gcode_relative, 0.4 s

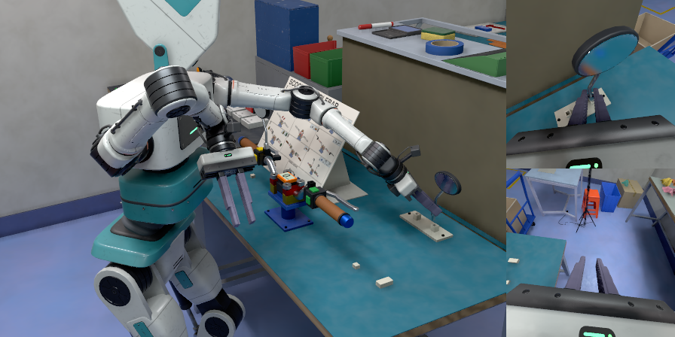R 354 -226 257, 45 -53 -72, -74 -67 4, 26. L 746 266 82, 62 32 -72, 42 -91 -5, 15. Base. Camera 815 -1340 930, -33 85 -41, 94 34 -5

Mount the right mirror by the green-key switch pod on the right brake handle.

T2 G91 G1 X-62.3 Y-21.5 Z36.9 A-0.8 B0.4 C0.3 S0.0
